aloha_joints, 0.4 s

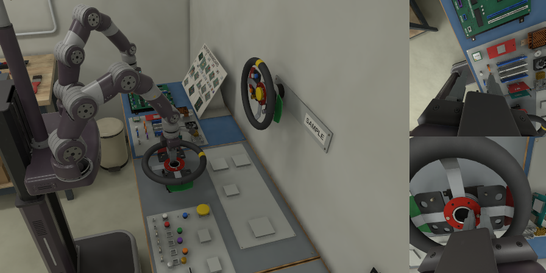R joints -19 27 32 89 1 32 -167, 441 -59 967, 0 1 -100, -8 100 1, 15. L joints 37 13 18 112 0 37 23, 333 393 1063, 1 0 -100, 87 -50 1, 46. Torso joints 785. Base. Camera 247 -1178 1951, 23 76 -61, 96 -28 2
[0.643, 0.229, 0.306, 1.960, 0.005, 0.637, 0.398, 0.49, -0.323, 0.477, 0.554, 1.551, 0.015, 0.556, -2.914, 0.16, 0.785, 0.000, 0.000, 0.000]

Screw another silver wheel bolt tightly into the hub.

[0.642, 0.227, 0.306, 1.962, 0.005, 0.637, 0.399, 0.49, -0.322, 0.469, 0.557, 1.562, 0.022, 0.542, -2.038, 0.00, 0.785, 0.000, 0.000, 0.000]
